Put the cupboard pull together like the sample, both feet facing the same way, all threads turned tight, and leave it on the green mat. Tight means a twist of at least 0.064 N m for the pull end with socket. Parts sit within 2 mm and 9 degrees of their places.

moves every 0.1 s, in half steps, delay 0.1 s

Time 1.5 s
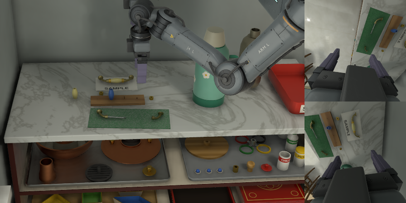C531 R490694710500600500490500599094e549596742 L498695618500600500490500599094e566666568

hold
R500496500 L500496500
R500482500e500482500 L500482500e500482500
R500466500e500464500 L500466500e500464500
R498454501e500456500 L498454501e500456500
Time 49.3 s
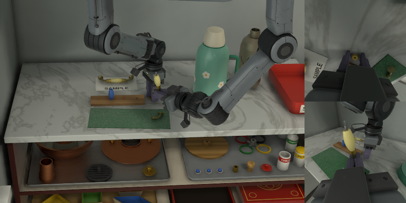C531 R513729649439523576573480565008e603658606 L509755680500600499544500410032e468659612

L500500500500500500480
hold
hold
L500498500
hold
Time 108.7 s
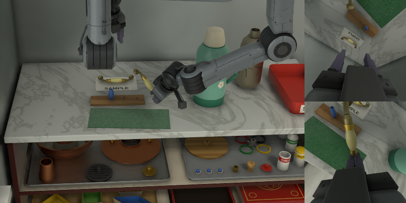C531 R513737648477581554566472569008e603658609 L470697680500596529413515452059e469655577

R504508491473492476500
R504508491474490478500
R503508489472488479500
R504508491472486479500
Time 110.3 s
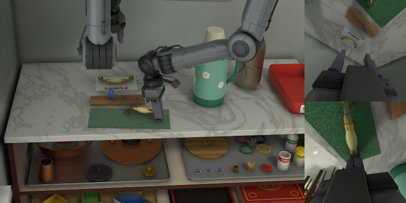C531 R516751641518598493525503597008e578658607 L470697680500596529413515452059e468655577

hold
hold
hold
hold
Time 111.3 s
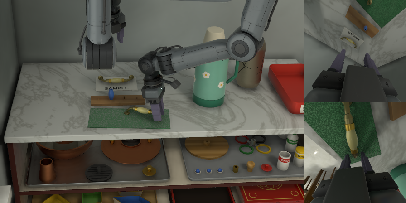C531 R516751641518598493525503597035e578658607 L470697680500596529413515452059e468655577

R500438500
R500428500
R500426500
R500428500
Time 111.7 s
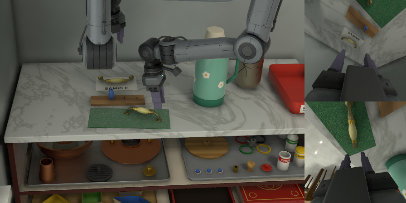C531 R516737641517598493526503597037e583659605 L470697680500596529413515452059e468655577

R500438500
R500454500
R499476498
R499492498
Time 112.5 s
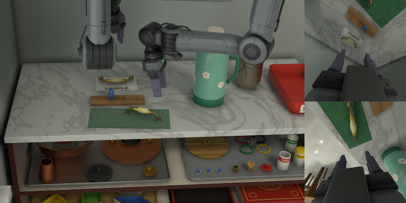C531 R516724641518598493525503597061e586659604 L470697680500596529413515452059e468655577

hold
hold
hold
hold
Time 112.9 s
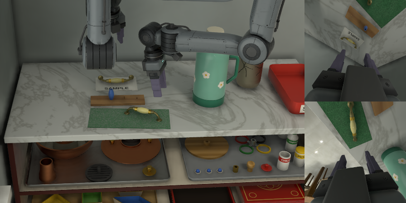C531 R516724641518598493525503597061e586659604 L470697680500596529413515452059e468655577

done
